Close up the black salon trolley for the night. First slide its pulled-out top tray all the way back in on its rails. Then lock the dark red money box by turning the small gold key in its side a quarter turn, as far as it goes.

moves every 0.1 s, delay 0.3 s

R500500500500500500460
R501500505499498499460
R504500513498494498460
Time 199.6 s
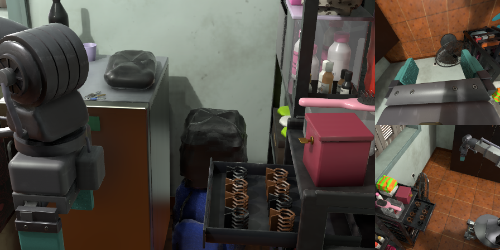C525 R464589360500600500509500600094e443540373

R507500523496490496500
R510499532494487495460
R511499537493485494460
R512498539493484494460
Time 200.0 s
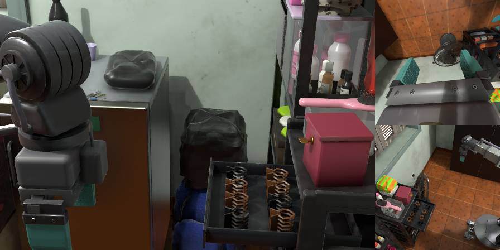C525 R465589363502600498504502600087e442540376

R513498540493484494460
R513497540493484494460
R513497541493484493460
R514496542493484493462
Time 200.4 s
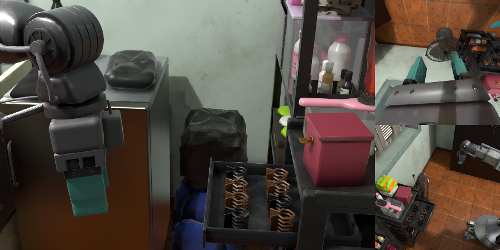C525 R470588378511599489483512598051e441540391

R514495543493484494500
R515495544493484494500
R515495544494484494500
R515495545494484494500
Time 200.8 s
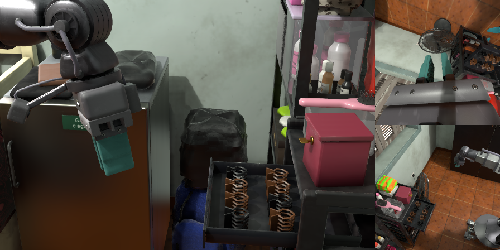C525 R475587396523596483463525590015e440540408

R514494547493484494500
R514493548493484493500
R515493549494484493500
R515493550494484494500
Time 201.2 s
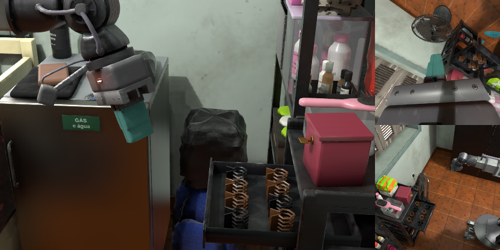C525 R481585414535592480447537576000e440540424

R515493551493484494500
R514492552493483494500
R513492552493483494500
R513492553494484494500
